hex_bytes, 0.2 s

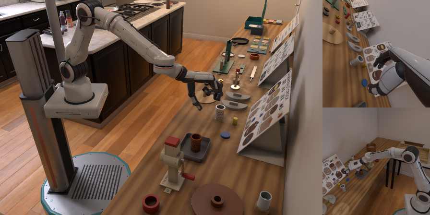R 215 623 1047, 38 91 -16, 86 -29 43, 75, tips 21 18 177, 34 115 178, 9 115 178, -14 57 94, -30 55 85. Base. Camera 789, 0 53 85, 100 0 0

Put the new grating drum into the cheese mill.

91F9F488587E87882D71F800800800800800800800800800800800800800800800800800800
